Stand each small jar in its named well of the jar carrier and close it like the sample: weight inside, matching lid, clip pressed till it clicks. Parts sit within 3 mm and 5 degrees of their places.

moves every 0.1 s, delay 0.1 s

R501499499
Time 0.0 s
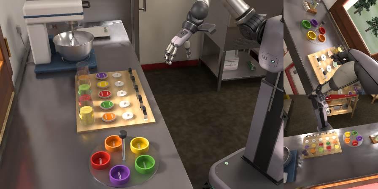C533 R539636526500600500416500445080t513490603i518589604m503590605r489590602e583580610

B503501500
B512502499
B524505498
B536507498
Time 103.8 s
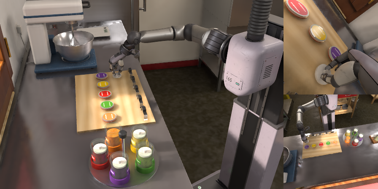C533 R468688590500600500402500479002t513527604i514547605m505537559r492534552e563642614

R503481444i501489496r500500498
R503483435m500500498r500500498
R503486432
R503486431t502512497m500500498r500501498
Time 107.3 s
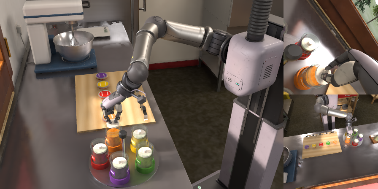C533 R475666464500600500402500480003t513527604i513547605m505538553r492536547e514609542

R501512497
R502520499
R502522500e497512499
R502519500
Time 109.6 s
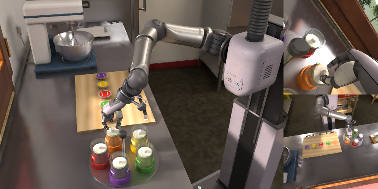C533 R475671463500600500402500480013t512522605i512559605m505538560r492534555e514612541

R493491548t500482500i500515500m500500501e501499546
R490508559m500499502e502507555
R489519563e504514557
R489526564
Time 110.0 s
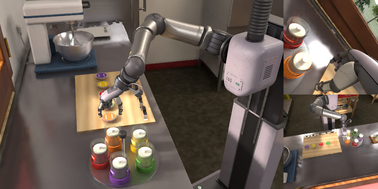C533 R472668479500600500402500480040t512503605i512576605m505537562r492534555e514610554

R490529559
R492529551
R495524536
R498515520
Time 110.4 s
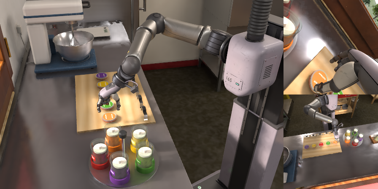C533 R468678498500600500402500480041t513502605i512576605m505536563r492534555e516615571

R500506508
hold
hold
hold
hold
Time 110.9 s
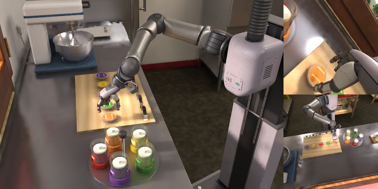C533 R467681502500600500402500480041t513502605i512576605m505536563r492534555e518617575

hold
Rt500499500i501502500m500500503
Rt500495500i503506500m499503518
Rt500491499i505510499m499523536
Rt500489499i505510499m500544537
Ri505507499m501547523
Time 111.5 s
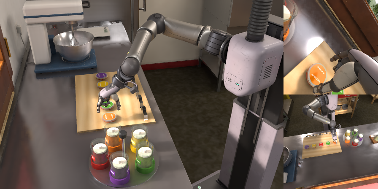C533 R467680502500600500402500480051t513497605i515582605m504540583r492534555e518617575

Rm501530506
Rm501515500
hold
Rm500504500
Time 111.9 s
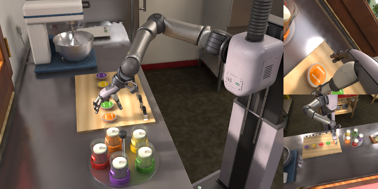C533 R467680502500600500402500480080t513490603i520589604m505586605r492534555e518617575

hold
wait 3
R501510500t500507501i500493501m500495500
R502520500
R502525500m500495500
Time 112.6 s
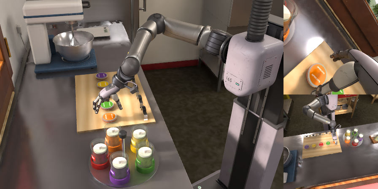C533 R467681502500600500402500480080t513491604i520587605m505589605r492534555e517617575

R502522499t500503501m500499500
R501514499t500501500m500497500
hold
Rt500499500
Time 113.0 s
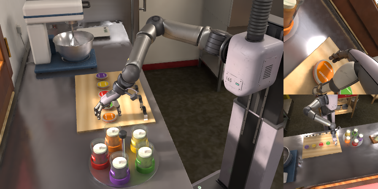C533 R467689502500600500402501480073t513497605i520582605m505584605r492534555e517619573

Rt500503500i500496500m500496500
Rt500512500i500488500m500488500
Ri500488500m500488500
Rt500510500i500490500m500489500
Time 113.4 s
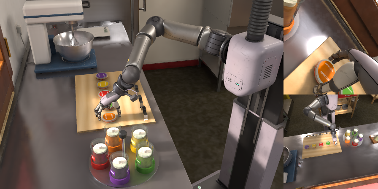C533 R467689502500600500402500480063t513501605i520577605m505578605r492534555e516620573

Rt500506500i500498500m500498500
Rt501518499i499494500m500494499r500500498
Rt502530495i499488499m500489497
Rt502530495i499487499m500487497r500500498
R501496499t502531494i499483498m500483497r500500498
R502481498m500483497r500500498
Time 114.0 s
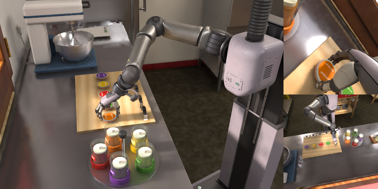C533 R467689502500600500402500480052t513507605i520572605m505573605r492534553e516620573

R502464494r500500498e503491504
R504450483r500500498
R507446470
R510453454r500500498
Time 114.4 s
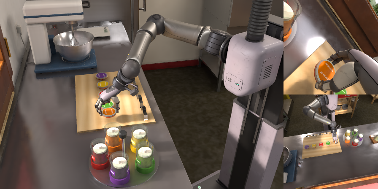C533 R468680500500600500402500480052t513507605i521571605m505572605r492534551e517617573

R512464443500499501500
R514477435e491488446
R514486433r500501498
R514494438
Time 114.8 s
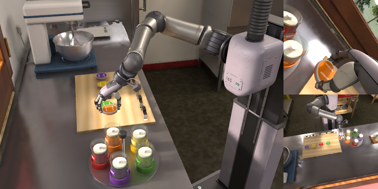C533 R471667483500600500402500479052t513507605i521571605m505572605r492534549e515610560

R512500448
R509501466
Rr499501500
hold
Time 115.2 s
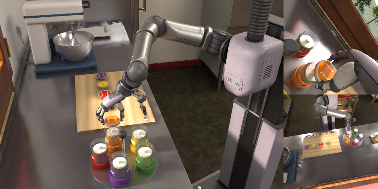C533 R475666465500600501402500479052t513507605i521571605m505572605r492535547e514609543

hold
hold
R501502499
R500506499
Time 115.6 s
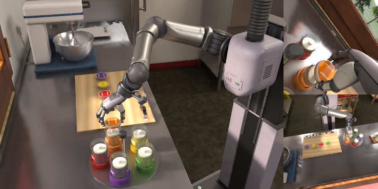C533 R475667464500600500402500479052t513507605i521571605m505572605r491536547e514609542

R500510499
R501512500
R502509500
R502504500
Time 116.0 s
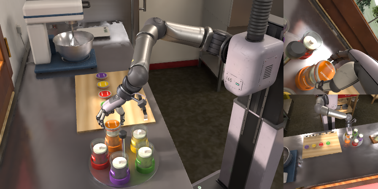C533 R475670463500600500402500479052t513507605i521571605m505572605r491536547e514610542

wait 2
Rt501524496i498488499m500488498
Rt500508500i499496500m500496500
R501500500500500500500t500499500i500501500m500501500
Rt500498500i500502500m500502500
Rt500497500i500503500m500503500
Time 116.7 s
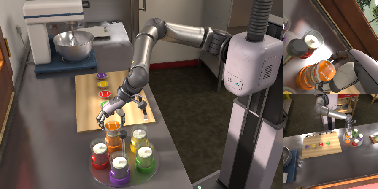C533 R475671463500600500402500479055t513505605i520573605m505574605r491536547e514611542

Rt500496500i500504500m500504500
Rt500496500i500504500m500505500r500499504
R501499499m500502500r501498505
R501497500t500499500r501498506
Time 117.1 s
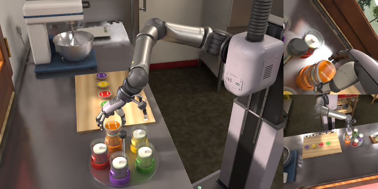C533 R475671464500600500402500479064t513501605i520577605m505578605r491535549e514611542

R501487502r500499504e500498504
R500477507t500496500i500504500m500504500r500500503e501494510
R497479523e501494525
R493489541e501497540
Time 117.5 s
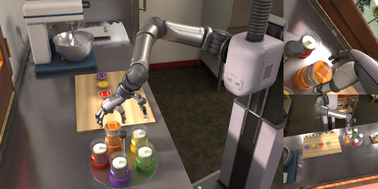C533 R475667465500600500402500479069t513498605i520580605m505580606r492534554e514610543

R491503555r500500501e502503550
R489511560e504508554
R489516561e507512554
R489518561e510514553
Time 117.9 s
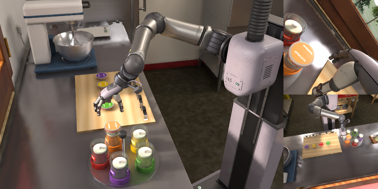C533 R471668482500600500402500479073t513496605i520581605m505582605r492534555e514610558

R490519561e513516551
R490520562
R490520561
R490519560
